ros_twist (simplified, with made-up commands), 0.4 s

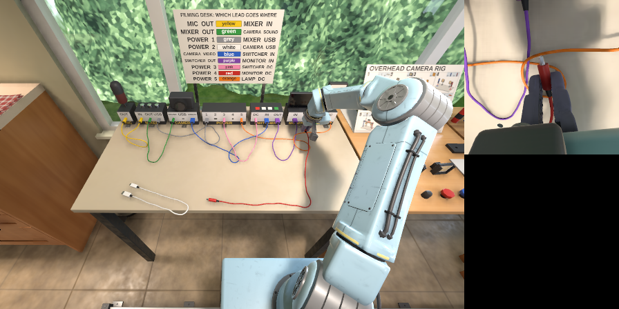R 688 -131 875, 28 3 -96, 13 -99 0, 10. Base. Head 0 49. Camera 18 184 1469, 66 0 -75, 0 -100 0

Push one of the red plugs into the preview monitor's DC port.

twist: {linear: {x: 0.142, y: -0.083, z: -0.051}, angular: {x: 0.02, y: -0.13, z: -0.28}}
gripper: {position: 0.000}
cmd_vel: {linear: {x: 0.000, y: 0.000}, angular: {z: 0.000}}
head: {pan: 0.00, tilt: 0.00}
